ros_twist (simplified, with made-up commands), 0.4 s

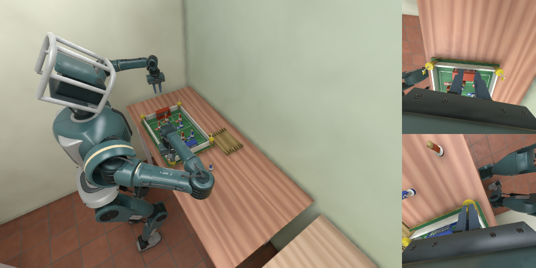R 300 -129 124, -1 0 -100, -98 21 1, 3. L 459 395 203, 0 -1 -100, 99 -14 0, 25. Base. Camera 100 -703 925, 38 58 -72, 84 -54 1

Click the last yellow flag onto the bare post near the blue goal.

right_twist: {linear: {x: -0.002, y: 0.098, z: -0.041}, angular: {x: -0.01, y: 0.00, z: -0.18}}
right_gripper: {position: 0.000}
left_twist: {linear: {x: 0.000, y: 0.000, z: 0.000}, angular: {x: 0.00, y: 0.00, z: 0.00}}
left_gripper: {position: 0.025}
cmd_vel: {linear: {x: 0.000, y: 0.000}, angular: {z: 0.000}}
